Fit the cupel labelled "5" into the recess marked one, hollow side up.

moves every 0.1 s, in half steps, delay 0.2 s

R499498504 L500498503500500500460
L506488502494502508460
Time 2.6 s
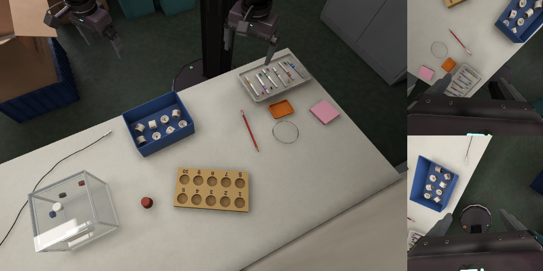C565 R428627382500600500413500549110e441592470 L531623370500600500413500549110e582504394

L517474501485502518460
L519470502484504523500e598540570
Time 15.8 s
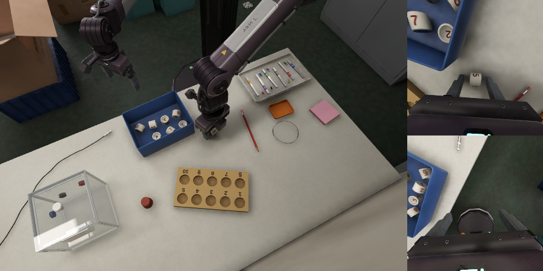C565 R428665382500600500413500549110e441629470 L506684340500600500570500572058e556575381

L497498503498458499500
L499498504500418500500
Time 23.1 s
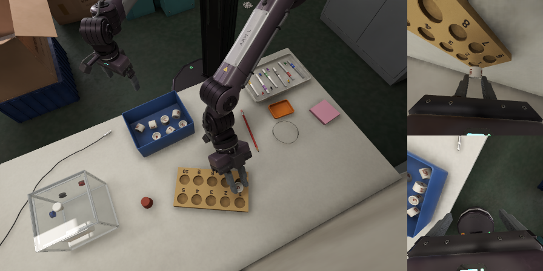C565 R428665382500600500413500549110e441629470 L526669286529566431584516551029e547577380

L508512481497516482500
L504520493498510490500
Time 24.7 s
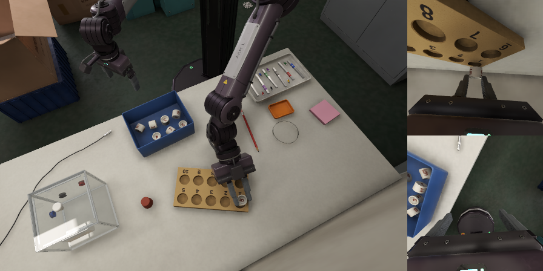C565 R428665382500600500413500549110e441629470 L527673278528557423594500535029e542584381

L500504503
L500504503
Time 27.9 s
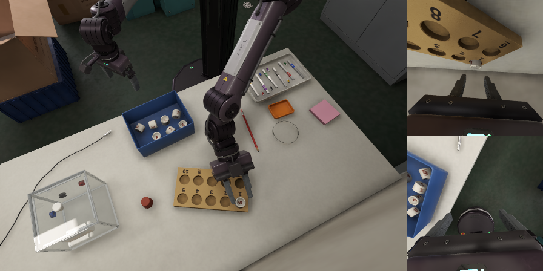C565 R428665382500600500413500549110e441629470 L526668280528557423594500534046e546580381

L493468515
L498490506
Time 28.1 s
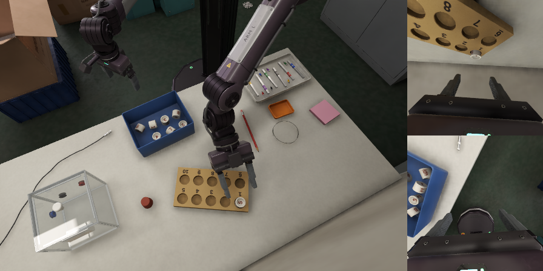C565 R428665382500600500413500549110e441629470 L525660284528557423594500534070e552573380

hold
hold
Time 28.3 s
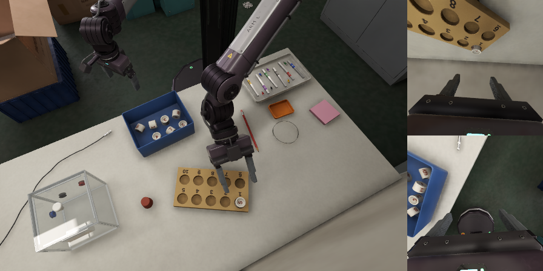C565 R428665382500600500413500549110e441629470 L524656285528557423594500534070e553571380

hold
hold
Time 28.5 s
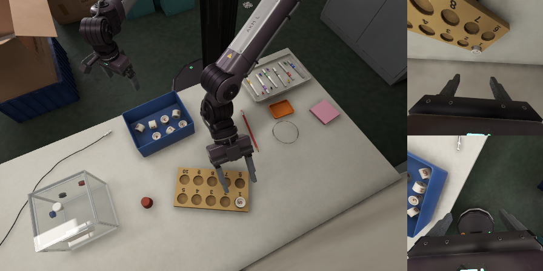C565 R428665382500600500413500549110e441629470 L524656285528557423594500535070e553571380

hold
hold
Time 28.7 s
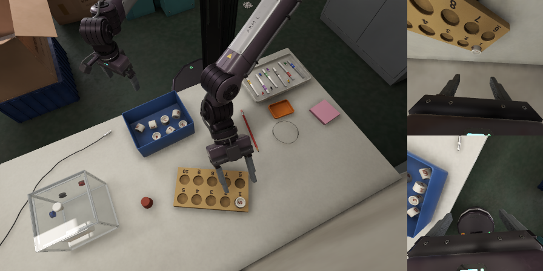C565 R428665382500600500413500549110e441629470 L524656285528557423594500535070e553571380

hold
hold
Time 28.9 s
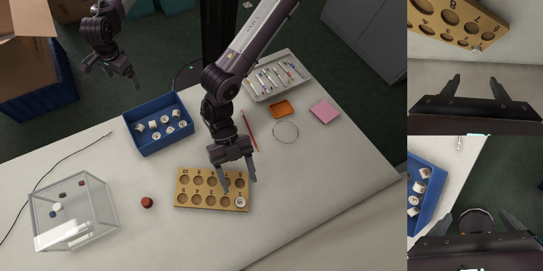C565 R428665382500600500413500549110e441629470 L524656285528557423594500535070e553571380

hold
hold
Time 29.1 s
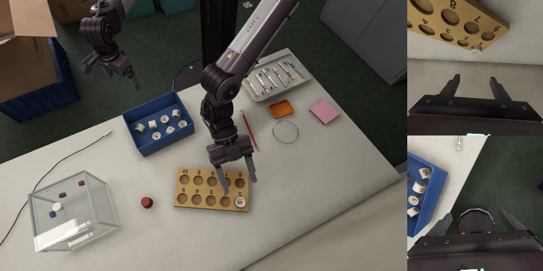C565 R428665382500600500413500549110e441629470 L524656285528557423594500535070e553571380

hold
hold
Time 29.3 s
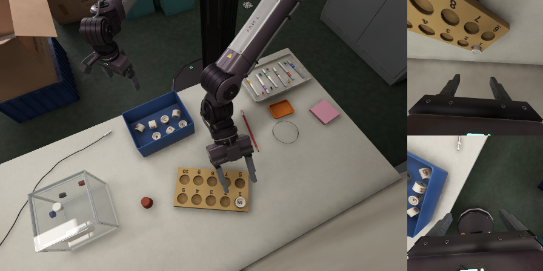C565 R428665382500600500413500549110e441629470 L524656285528557423594500535070e553571380

done
